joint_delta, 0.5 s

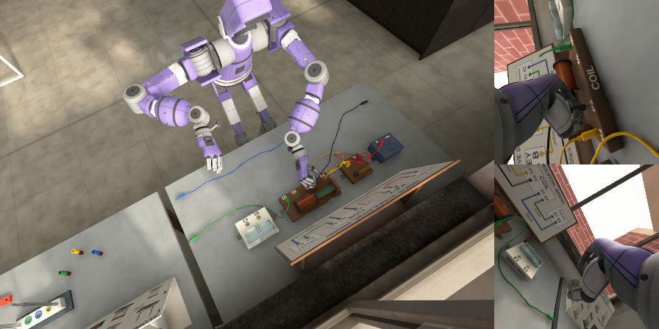R joints 147 84 -114 130 24 -61 52, 547 -364 243, 50 -41 -77, 87 17 47, 13, tips 17 27 107, 17 67 108, 6 43 74, -10 40 66. L joints 116 8 -116 68 12 -50 35, 733 8 56, 72 51 -48, -58 82 1, 1, tips 18 -35 106, 18 -56 108, 7 -45 63, -10 -43 56. Torso joints 355. Base. Camera 1053 -364 1158, -45 12 -88, 46 88 -12

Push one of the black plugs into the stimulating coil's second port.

R499497500497500501501499t500500500i500499500m500500500r500500500 L474494499474477512512499t505472480i507527478m500500499r500500500 B500500500
